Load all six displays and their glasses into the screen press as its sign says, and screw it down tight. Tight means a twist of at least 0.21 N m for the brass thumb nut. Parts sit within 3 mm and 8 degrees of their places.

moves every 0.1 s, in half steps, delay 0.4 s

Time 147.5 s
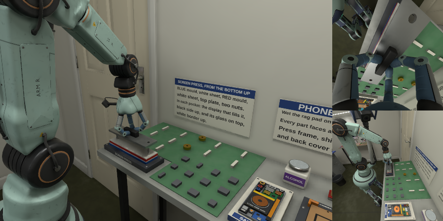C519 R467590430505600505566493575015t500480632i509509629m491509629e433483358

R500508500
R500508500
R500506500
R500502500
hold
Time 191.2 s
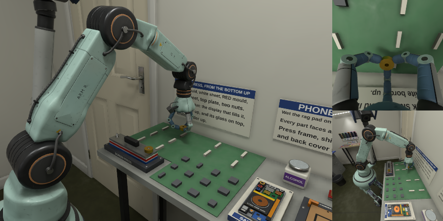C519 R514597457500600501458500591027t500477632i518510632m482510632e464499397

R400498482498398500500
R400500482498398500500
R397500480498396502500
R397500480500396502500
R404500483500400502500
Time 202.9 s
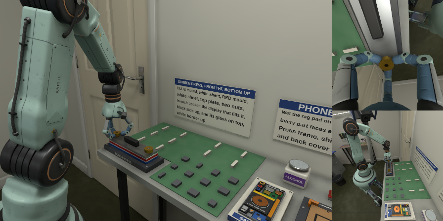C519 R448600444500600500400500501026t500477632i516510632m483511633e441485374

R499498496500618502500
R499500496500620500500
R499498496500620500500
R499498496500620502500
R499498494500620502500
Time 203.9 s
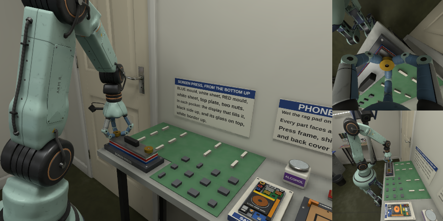C519 R449600444500600500562500578026t500478632i516511632m483512633e441485375

R495498497500618500500
R495498497500618500500i493495495m505492496
R496498499500620500500t500502499i494496497m504495497
R496498499500620500500t500501499i498499499m501498499
R496498501500612500500t500499500i501501500m499501500
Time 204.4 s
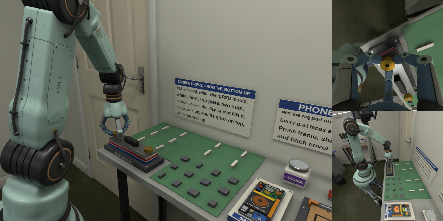C519 R449600444500600500597500477026t500478632i517511633m484512632e441485375

R496498501500570500500t500497500i502502500m497502500
R496500501500526500500i502502500m497502500
hold
R500500500t500500499
R500500500500490500500i500500499m499500500
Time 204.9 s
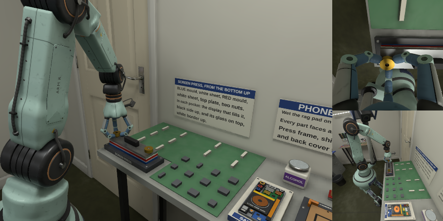C519 R449600444500600500534500406027t500477632i518510633m484512633e441485375

R500500500500450500500
R500500500500406500500
R500500500500384500500t500500501
R500500500500380500500
R500500500500380500500
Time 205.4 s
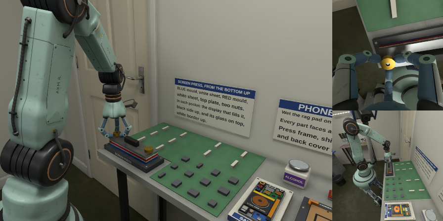C519 R448600444500600500514500401033t500475632i521512633m481514633e441485375

R500500500500380500500
R500500500500380500500i499499500
R500500500500382500500
R500500500500382500500i501500500m499500500
R500500500500382500500i501500500
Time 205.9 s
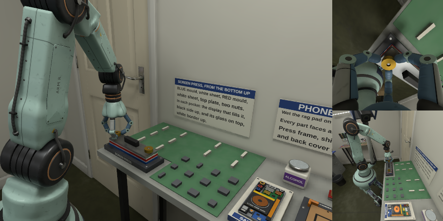C519 R448600444500600500592500461034t500475632i521513633m481514633e441485375

R500500500500380500500
R500500500500380500500m499499500
R500500500500382500500
R500500500500382500500
R500500500500382500500
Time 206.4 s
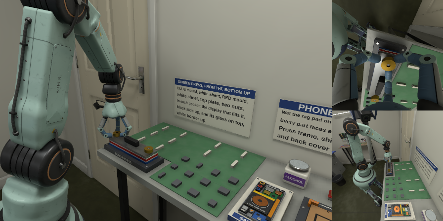C519 R448600444500600500576500566034t500475632i521513633m480514633e441485375

R500500500500380498500
R500500500500382498500
R500500500500382500500m500499500
R500500500500380500500
R500500500500380500500
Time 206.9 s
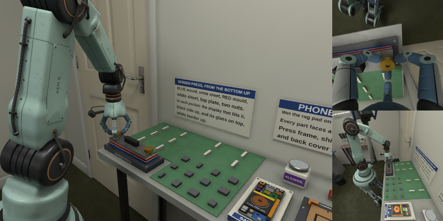C519 R448600444500600500473500596034t500475632i522513633m479513633e441485374

R500500500500380500500
R500500500500382500500
R500500500500382498500
R500500500500382498500t500505501i496497500m505497500
R500500500500380500500
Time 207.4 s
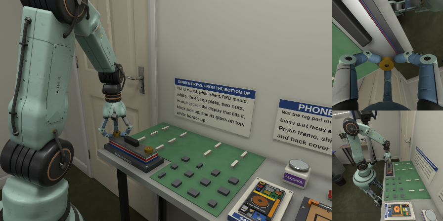C519 R448600444500600500402500517034t500475632i522513633m479513633e441485374

R500500500500398500500t500499500i496497500m505497500
R500500498500480500500t500498499i498499500m501500499
R500500500500568500500t500502498i497498498m503498498
R500500502500612500500t500506497i495497496m506497496
R500500500500620500500t500507497i493496495m508494495
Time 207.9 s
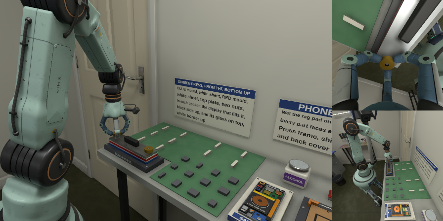C519 R448600444500600500432500427030t500476633i520511633m481511633e441485375

R500500500500620500500m507494495
R500498500500618500500
R500498498500618500500i495497497
R502498498500620500500
R502498498500618500500
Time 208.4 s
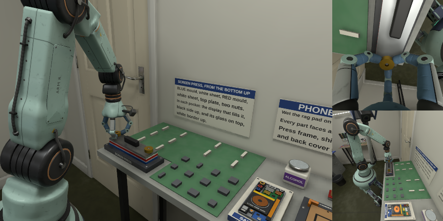C519 R448600444500600500415500448027t500477632i518510632m483511633e441485375

R499498496500618500500
R499498496500618502500
R499498496500618502500
R499498496500620500500
R497498496500618500500
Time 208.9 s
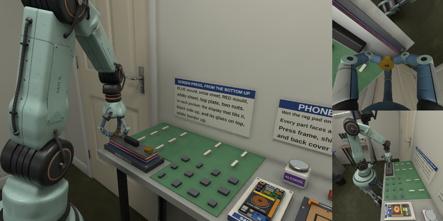C519 R448600444500600500423500563026t500478632i516511632m483511633e441485375

R497498496500620500500
R497498496500620500500
R497498496500618500500
R495498497500618500500
R495498497500618500500
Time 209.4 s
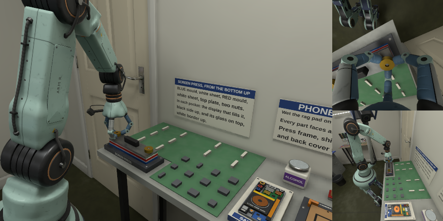C519 R449600444500600500523500597026t500478632i516511632m483512633e441485375

R495498497502618500500
R496498499502620500500i494495496m507492495
R496498499500620500500
R496498499500620500500
R496498501500620500500t500503498i495496497m505494496
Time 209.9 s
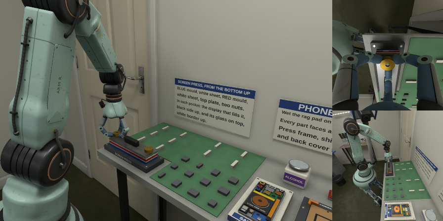C519 R449600444500600500595500533026t500479632i517512632m483512633e441485375

R496498501500620500500t500501499i498499499m502498499
R498498500500604500500t500499500i501501500m499501500
R498498500500518500500t500497500i502502500m497502500
R498498500500430500500i502502500m497501500
R498498500500388500500
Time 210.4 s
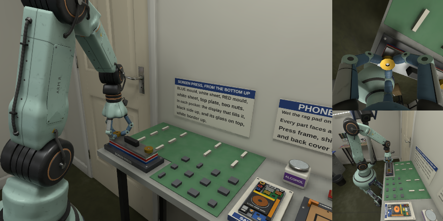C519 R449600444500600500562500422026t500478632i518511632m484512633e441485375

R500500500500380500500
R500500500500382500500i500499499
R500500500500382500500m498501500
R500500500500382500500m498500500
R500500500500382500500i500499500
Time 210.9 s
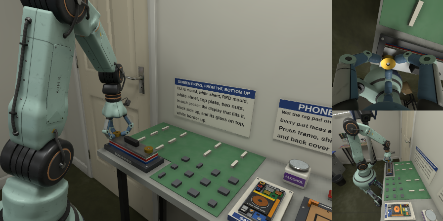C519 R448600444500600500566500425033t500475632i521514633m481514633e441485375

R500500500500382500500
R500500500500382500500
R500500500500382500500m500499499
R500500500500382500500
R500500500500382500500
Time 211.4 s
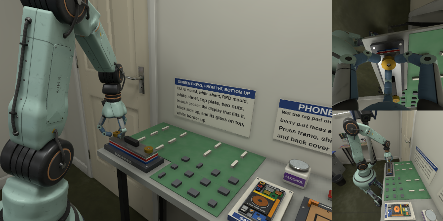C519 R448600444500600500596500527034t500475632i521513632m479514633e441485374

R500500500500382500500
R500500500500380500500
R500500500500380500500
R500500500500382498500
R500500500500380498500
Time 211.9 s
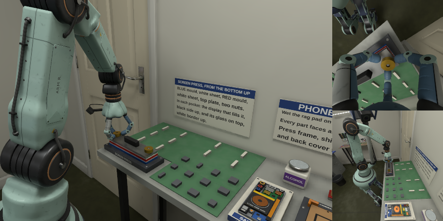C519 R448600444500600500518500598034t500475632i521513632m479513632e441485374

R500500500500382500500
R500500500500380500500
R500500500500380500500
R500500500500382500500
R500500500500382500500
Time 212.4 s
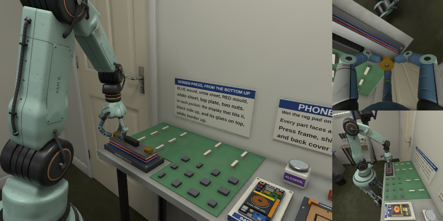C519 R448600444500600500419500559034t500475632i521513632m479513632e441485374

R500500500500382498500i496497500m504497500
R500500500500382498500
R500500500500388500500i496497500
R500500500500428500500i496497500m504498500
Rt500501500i498499499m501499499
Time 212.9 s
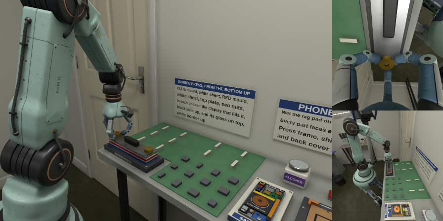C519 R448600444499600500412499453034t500475632i521513632m479513632e441485374

Rt500503499i496497497m504498498
Rt500505498i494495495m506497496
R500500502500508500500t500506497i492494494m508496495
R500500502500550500500t500509495i488492491m511493492
R500498502500594500500i487491491m512493492
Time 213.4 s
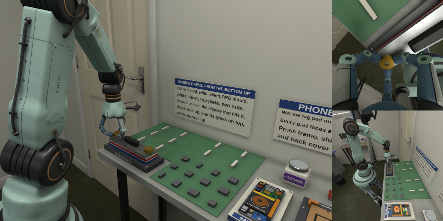C519 R448600443500600500468500405028t500475632i517511633m483510632e441485374

R500498500500614500500
R500498500500618500500
R502498500500620502500m511493492
R502498498500618502500i488492492
R502498498500618500500
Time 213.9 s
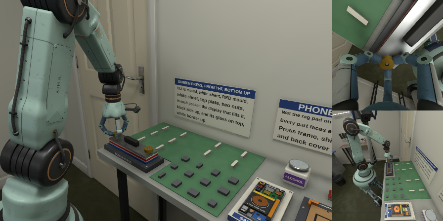C519 R448600444500600500436500423025t500478631i516511632m484510631e441485375

R502498498500618500500
R501498496500618500500
R499498496500620502500
R499498494500620502500
R499498494500620500500
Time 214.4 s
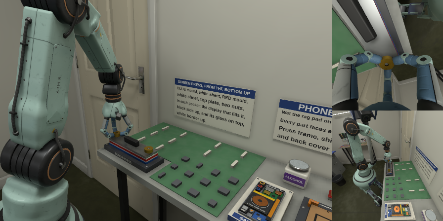C519 R448600444500600500403500523024t500478631i515511632m484509632e441485375

R499498494500620500500t500508496i489491492m513492491
R497498494500620502500
R497498494500618502500
R495498495500618500500
R495498495500618500500
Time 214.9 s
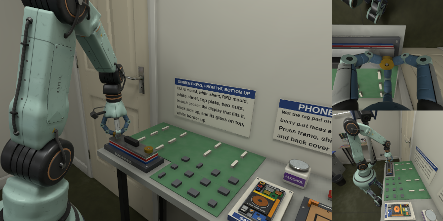C519 R449600444500600500478500598024t500478631i515511632m484510632e441485375

R495498495500618500500
R495498497500620500500
R493498497500620502500
R494498499500620502500
R494498499500618500500
